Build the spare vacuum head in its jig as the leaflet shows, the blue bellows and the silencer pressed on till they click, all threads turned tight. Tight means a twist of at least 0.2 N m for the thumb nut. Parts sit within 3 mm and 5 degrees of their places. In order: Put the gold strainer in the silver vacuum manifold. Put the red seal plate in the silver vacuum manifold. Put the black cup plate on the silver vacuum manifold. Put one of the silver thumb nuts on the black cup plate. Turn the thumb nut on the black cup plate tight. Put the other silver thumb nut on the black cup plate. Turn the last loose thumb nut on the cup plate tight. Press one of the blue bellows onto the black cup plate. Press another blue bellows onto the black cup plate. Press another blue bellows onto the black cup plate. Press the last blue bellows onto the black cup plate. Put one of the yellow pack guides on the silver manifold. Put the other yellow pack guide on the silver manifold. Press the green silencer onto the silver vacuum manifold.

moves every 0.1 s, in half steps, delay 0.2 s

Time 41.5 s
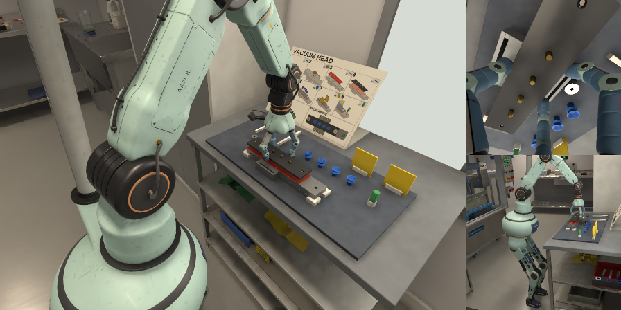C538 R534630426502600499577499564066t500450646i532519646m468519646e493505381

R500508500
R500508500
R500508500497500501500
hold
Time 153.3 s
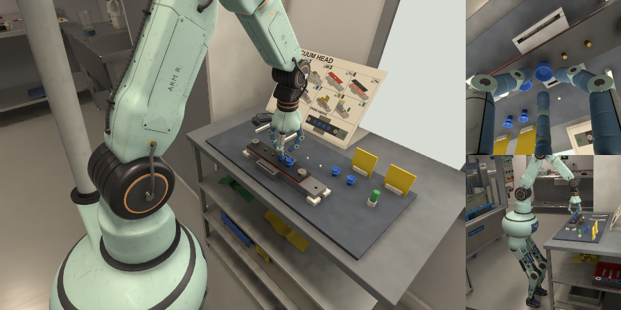C538 R538621416503600502536497593033t500475647i521512646m479512646e490499372

R597512486
R596516488499500502500
R595520487
R589520486
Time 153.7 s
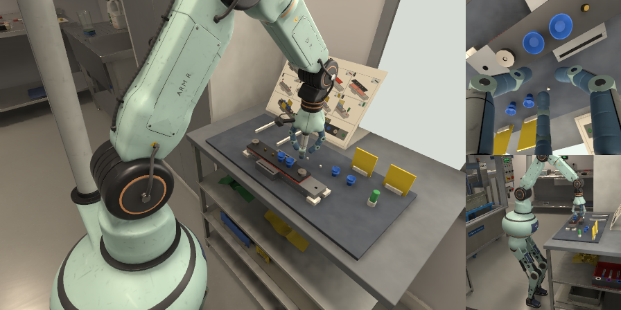C538 R555622414501600502536498593033t500475647i522513646m479512646e499505373

R580520488498500499500
R562516492
R542512494
R523506497
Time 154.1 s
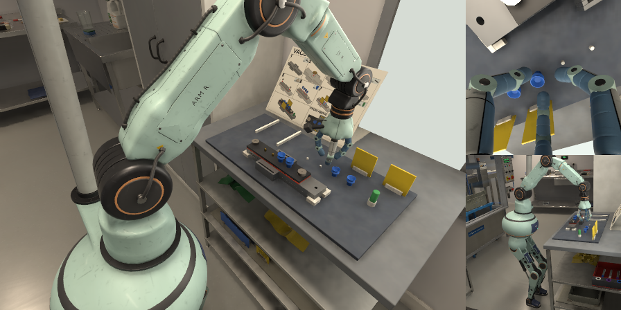C538 R575626411500600501536499593033t500475647i522513646m479512646e511515375

hold
hold
hold
R498512499
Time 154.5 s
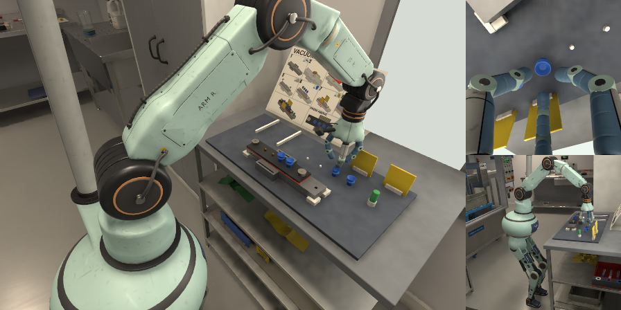C538 R581627410500600500536500593033t500475647i522513646m479512646e515519375

R498526499
R498536499
R498536499
R498534499
